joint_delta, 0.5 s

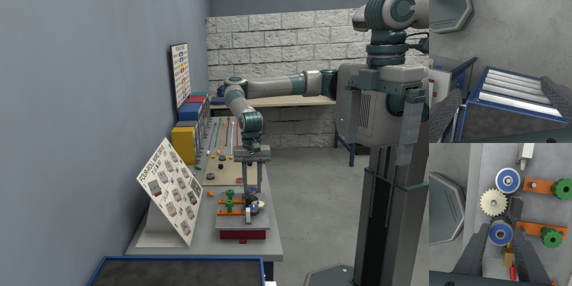R joints 90 16 -100 99 -91 80 15, 566 1 131, 0 0 -100, 93 -37 0, 38. L joints -16 128 22 96 126 -88 18, 510 492 449, 0 0 -100, 0 100 0, 128. Torso joints 816. Base. Camera 994 969 684, -27 -91 -33, -95 30 -5

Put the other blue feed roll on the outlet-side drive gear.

R496498486497494486500462 L501501501498501498499500 T498 B500500500
